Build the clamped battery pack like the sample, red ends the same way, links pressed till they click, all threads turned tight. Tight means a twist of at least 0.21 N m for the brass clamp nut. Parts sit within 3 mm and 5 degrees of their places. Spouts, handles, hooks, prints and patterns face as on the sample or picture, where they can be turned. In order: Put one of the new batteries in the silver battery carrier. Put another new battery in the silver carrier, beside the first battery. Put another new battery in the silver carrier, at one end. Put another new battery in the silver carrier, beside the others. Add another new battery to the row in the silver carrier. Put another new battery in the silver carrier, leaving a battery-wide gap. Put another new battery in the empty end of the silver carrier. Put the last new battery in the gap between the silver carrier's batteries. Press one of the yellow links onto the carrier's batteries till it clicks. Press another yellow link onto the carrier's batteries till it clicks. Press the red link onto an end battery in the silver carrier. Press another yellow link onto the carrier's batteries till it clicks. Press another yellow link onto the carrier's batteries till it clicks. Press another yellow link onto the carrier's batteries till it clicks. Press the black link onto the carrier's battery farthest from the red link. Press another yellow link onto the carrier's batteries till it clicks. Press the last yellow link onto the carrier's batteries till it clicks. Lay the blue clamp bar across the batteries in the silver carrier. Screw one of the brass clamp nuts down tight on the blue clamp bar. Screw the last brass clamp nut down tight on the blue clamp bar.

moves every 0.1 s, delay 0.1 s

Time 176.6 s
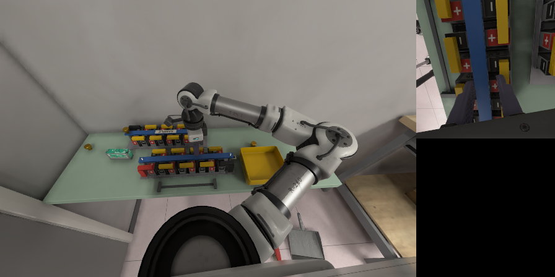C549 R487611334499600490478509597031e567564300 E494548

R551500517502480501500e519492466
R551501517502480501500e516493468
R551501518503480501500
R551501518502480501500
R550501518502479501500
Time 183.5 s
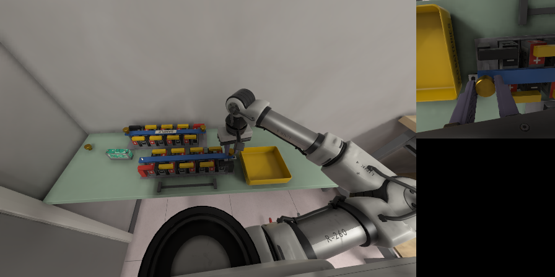C549 R520613332500600500401500487026e581566268 E494548

R500501500500556500500
R500501500500557499500
R500501500500556499500
R500501500500556499500
R500501500500556499500
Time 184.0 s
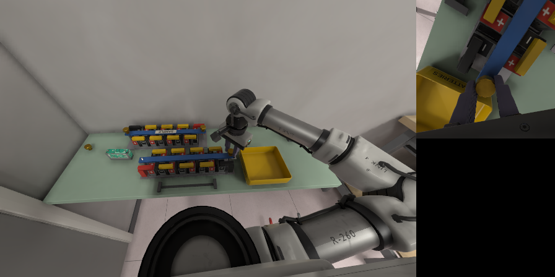C549 R520613332499600500437500577026e581559266 E494548

R500501500500556499500
R500501500500556499500
R500501500500556499500
R500501500499556499500
R500501500499556499500e497490500
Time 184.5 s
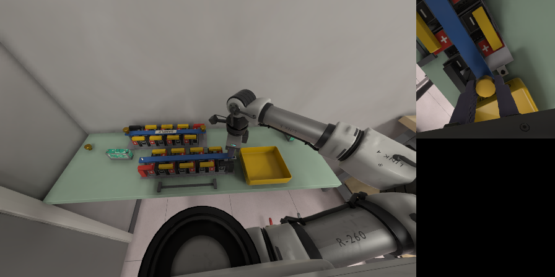C549 R520613332499600501534500594026e579550264 E494548

R500501500500556499500e499498500
R500501500500556500500e499498500
R500501500500556500500e501502500
R500501500500556499500e499498501
R500501500500556499500e501504502
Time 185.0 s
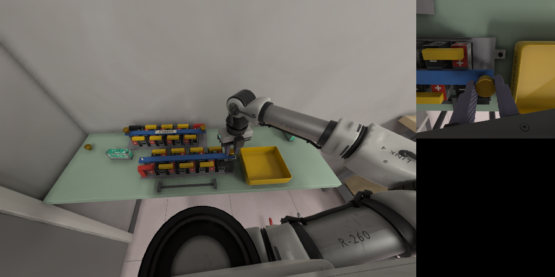C549 R520613332500600501598500518026e578547264 E494548

R501501500500557499500e500502502
R501501500499557499500e498495501
R501501500499556499500e499499502
R501501500500556499500
R501501500499556499500e501503503
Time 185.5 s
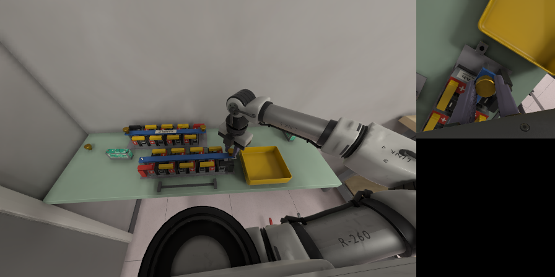C549 R520613332500600501565501424026e578547264 E494548

R501501500499555499500e501503503
R501501500499550499500
R501501500499544499500
R501501500499532499500
R501501500499519499500
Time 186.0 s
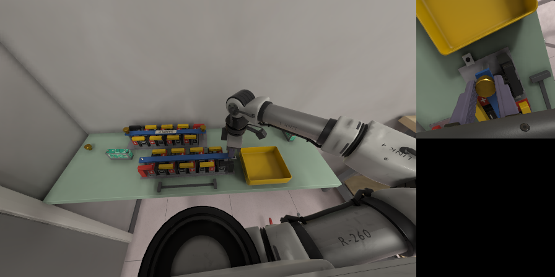C549 R520613332500600500477500403026e577544264 E494548

R501501500500509500500
hold
hold
R501501500499500500510
hold
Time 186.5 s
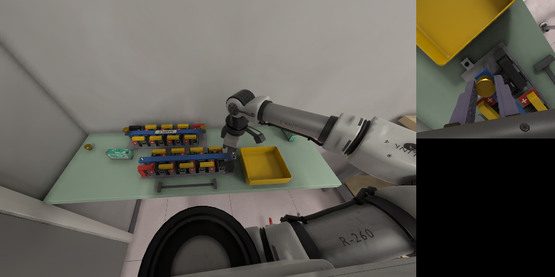C549 R520613332500600500459500409026e576542263 E494548

hold
R501501500500499500500
R500500500500498500500
R499500500500491500500
R499500500500481500500
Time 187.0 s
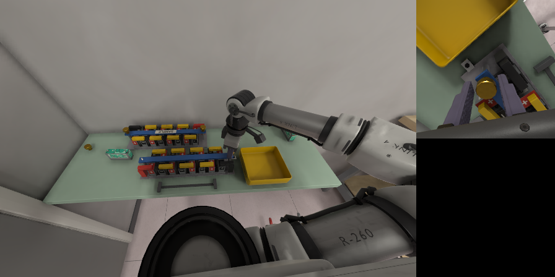C549 R520614332500600500460500408036e576542263 E494548

R500500500500466500500e505515502
R500500500500453500500
R500500501500446501500
R500500500500443501500
R500500500500442500500
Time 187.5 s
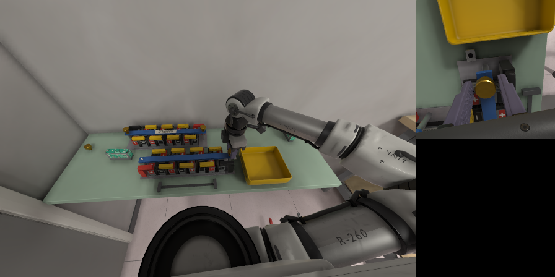C549 R520613332500600500526500404036e579549264 E494548

R500500500500443500500e504521505
R500500500500443500500
R500500500500443500500
R499500500499443500500
R500500500499443501500
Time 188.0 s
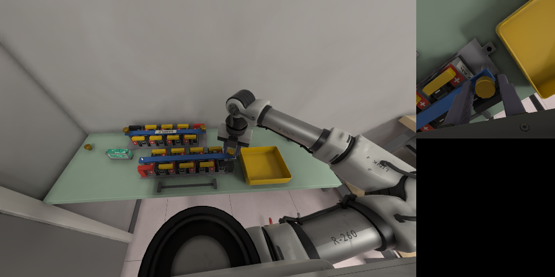C549 R520613332500600500597500476036e581559266 E494548

R500500500500442501500
R500500500500442501500
R499500500500443500500e502517503
R500500500500443500500
R500500500500443500500e499498501
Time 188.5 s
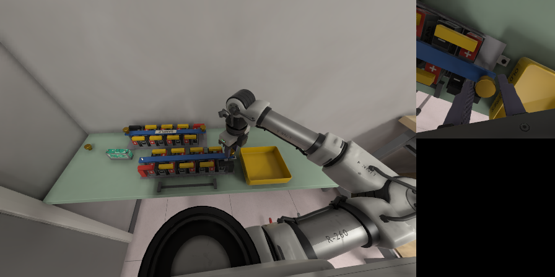C549 R520613332500600500568500573036e582567268 E494548

R500500500500443501500e499494499
R500500500499443501500
R500500500499443501500e500499500
R500500500500442500500e500492498
R500500500500442500500
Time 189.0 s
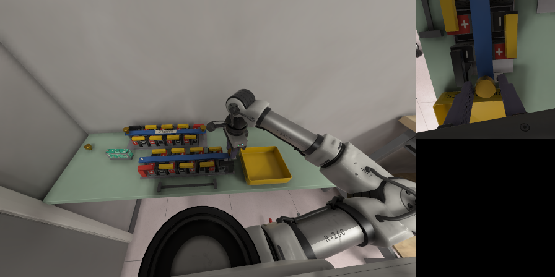C549 R520613332500600500470500595036e581568268 E494548

R500500500500443501500
R500500500500444501500e500500499
R500500500500448500500e500492498
R500500500500455500500
R500500500500468500500
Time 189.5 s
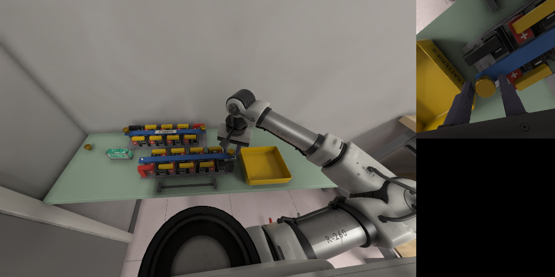C549 R520613332500600500403500523036e582567268 E494548

R501500500500480500464
R500500500500490500500
hold
hold
hold
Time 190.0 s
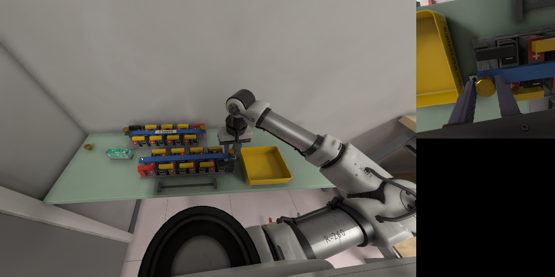C549 R520613332500600500401500488026e582569268 E494548

hold
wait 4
R500500500500509500500
R500500500500520500500
R500500500500534500500
R500500500500547500500
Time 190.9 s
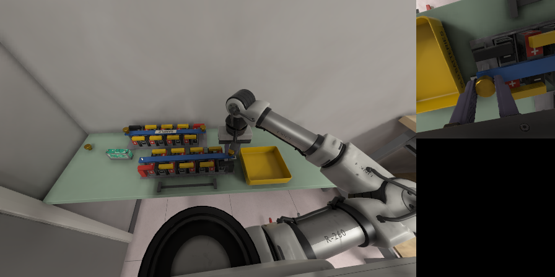C549 R520613332500600500400500502026e582568268 E494548

R500500500500554500500
R500500500500557500500
R500500500500557499500
R500500500500557499500
R500500500500558499500
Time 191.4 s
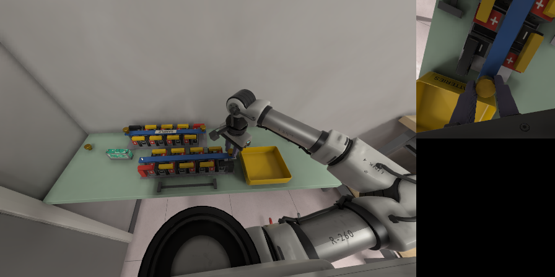C549 R520613332500600500445500584026e581561266 E494548

R500500500500558499500
R500500500500557499500
R500500500500557499500
R501500500500557499500e494477497
R501500500500557500500
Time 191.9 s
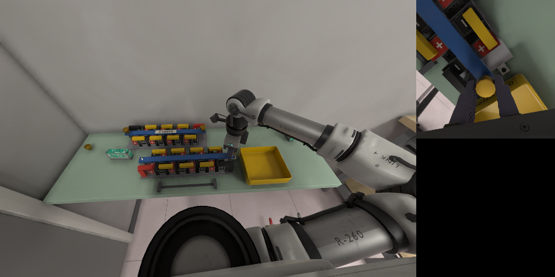C549 R520613332500600500546500589026e579552265 E494548

R501500500500558499500e498494500
R500500500499558499500
R500500500500557500500e501503500
R501500500500557499500e501504501
R501500500500557499500e500502501
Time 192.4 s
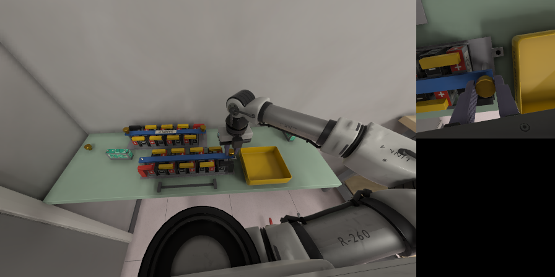C549 R520614332500600500600500503026e578547264 E494548

R501500500500558499500e500501501
R501500500500558499500
R501500500500557499500e499499501
R501500500499557499500e499499502
R501500500499557499500e500501502
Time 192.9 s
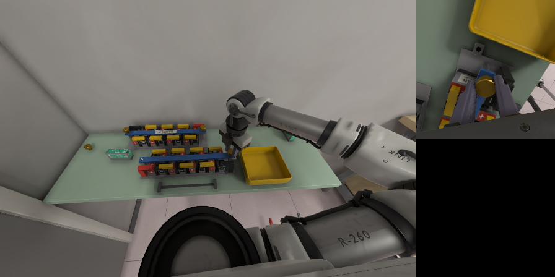C549 R520613332500600501551501414026e578547264 E494548

R501500500499552499500e500501502
R501500500499545499500
R501500500499533499500
R501500500499520499500
R501500500500510499500e500499500
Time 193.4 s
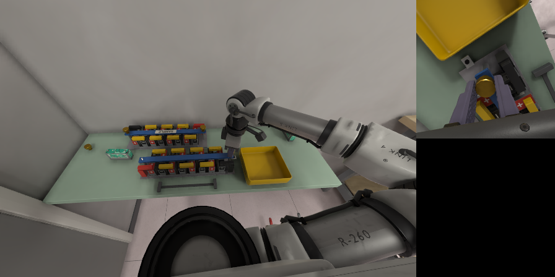C549 R520613332500600501468500405026e578545264 E494548

hold
R501500500499500500500
hold
hold
R501500500500499500510
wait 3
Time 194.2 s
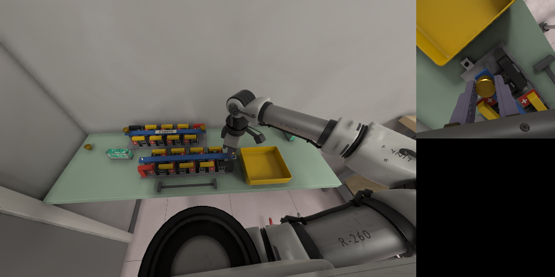C549 R520613332500600501459500409026e578546264 E494548

hold
hold
R500500500500499500500
R500500500500491500500
R500500500500481500500
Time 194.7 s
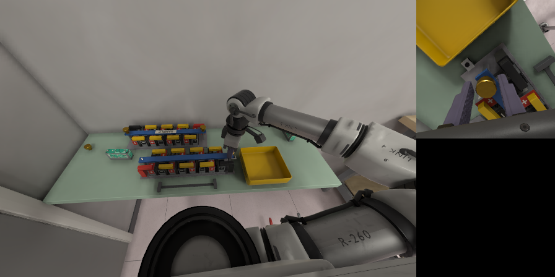C549 R520613332500600500461500408036e578546264 E494548

R499500500500466500500
R499500500500453500500
R500501500500446500500
R500501500500444500500
R500500500500443500500e504520504
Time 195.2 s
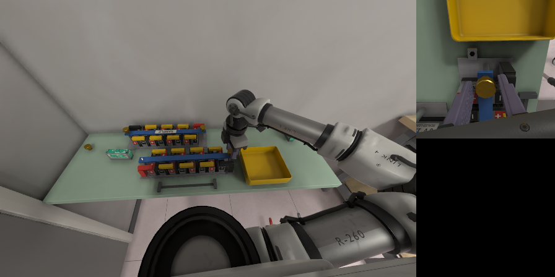C549 R520614332500600500526500404036e579552265 E494548

R500500500500443500500
R500500500500443500500
R500500500500443500500
R500500500500443501500e502518503
R500500500499443501500
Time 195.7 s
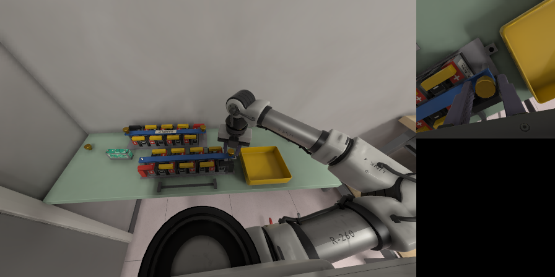C549 R520613332500600501599500486036e581561266 E494548

R500500500499442500500
R499500500500442500500
R499500500500443501500
R500500500500443501500e500498499
R500501500500443500500
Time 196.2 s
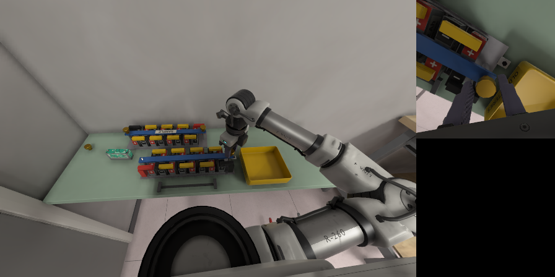C549 R520613332500600500561500579036e582569268 E494548

R500500500500443500500
R500500500500443501500e500502500
R501500500500443501500e500493497
R500500500500443500500
R500500500500443500500
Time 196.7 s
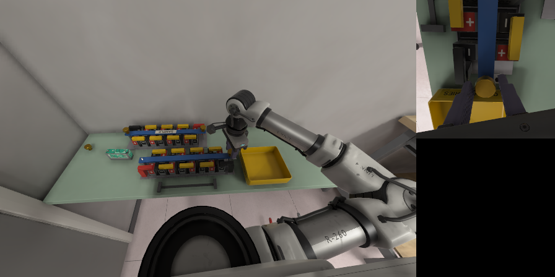C549 R520614332500600500461500592036e582568268 E494548

R500500500500443501500e500500499
R500500500500444501500e500492497
R500500500500448500500
R500500500500455500500
R500500500500468500500
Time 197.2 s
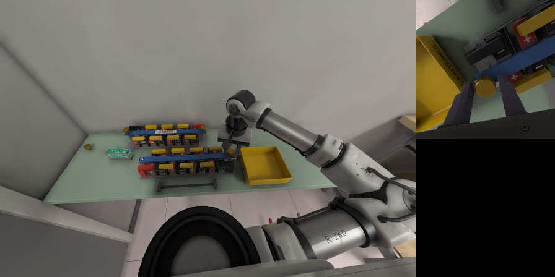C549 R520614332500600500401500516036e582568268 E494548

R500500500500480500464
R500500500500490500500
hold
hold
hold
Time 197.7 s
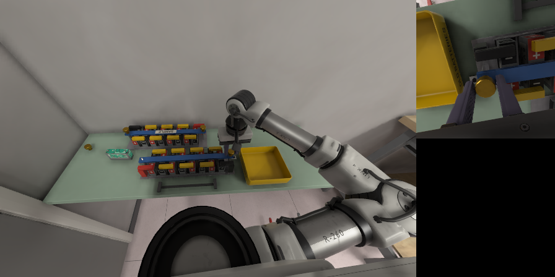C549 R520614332500600500401500490026e582570268 E494548

hold
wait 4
R500500500500509500500
R500500500500520500500
R500500500500535500500
R500500500500547499500
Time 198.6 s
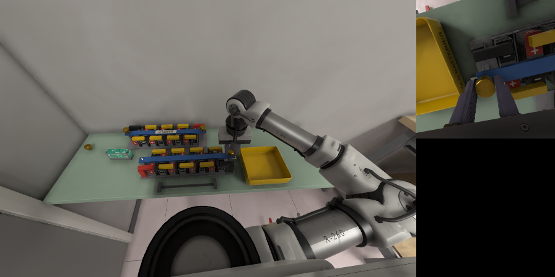C549 R520614332500600500400500504026e582569268 E494548

R500500500500554499500
R500500500500556499500
R500500500500557499500
R500500500500557499500
R500500500500557499500
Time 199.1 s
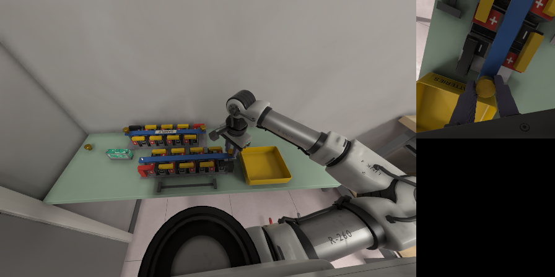C549 R520614332500600500447499584026e581562267 E494548

R500500500500557499500
R500500500499557499500
R500500500499557500500
R500500500500557500500
R500500500500558499500
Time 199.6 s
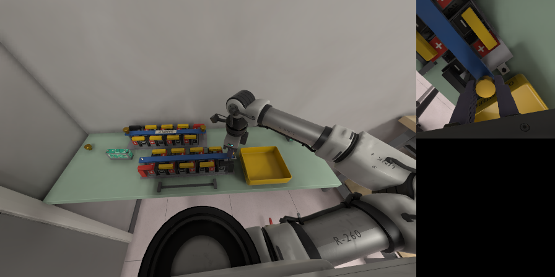C549 R520614332500600500547500588026e580554265 E494548

R501500500500558499500
R501500500500557499500e498493499
R501500500500557499500e499498500
R501500500500557499500e500501501
R501500500500557499500e500500501
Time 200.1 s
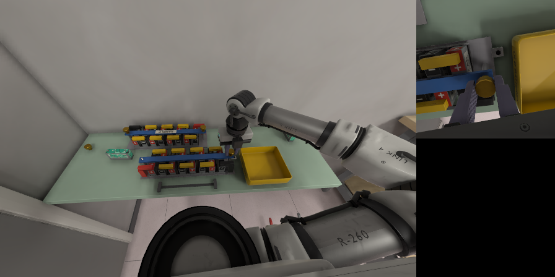C549 R520614332500600500600500502026e578547264 E494548

R501500500500557499500
R501500500499557499500e499500502
R501500500499557499500e499500502
R501500500499558499500e501503502
R501500500499557499500e500501502
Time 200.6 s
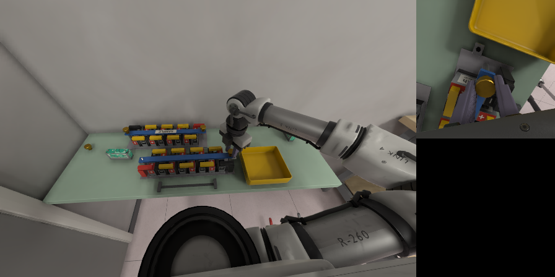C549 R520614332499600500551501414026e578547264 E494548

R501500500499552499500
R501500500499545499500
R501500500499532499500
R501500500499520499500
R501500500499510499500
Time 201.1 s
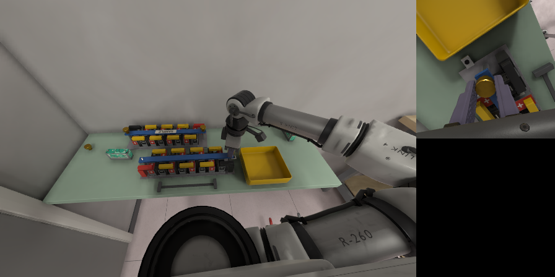C549 R520614332500600501468501405026e577543263 E494548

hold
hold
R501500500500499500510
hold
hold
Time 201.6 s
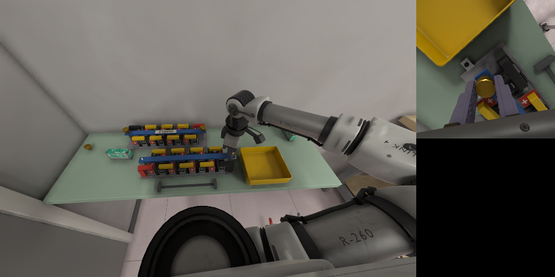C549 R520614332500600501459500409026e576542263 E494548

hold
hold
hold
R500500500500499500500
R500500500500492500500
R500500500500481500500e504510501
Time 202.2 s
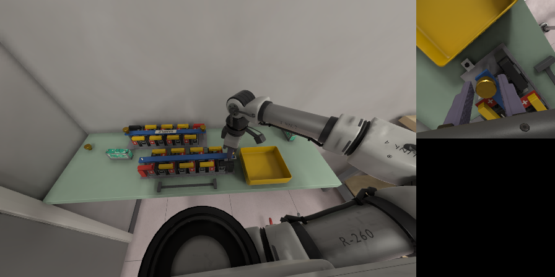C549 R520614332500600500460500408036e576542263 E494548

R500500500500466500500
R500500500500453500500
R499500500499446500500
R499500500500443500500
R500501500500443500500e506522503
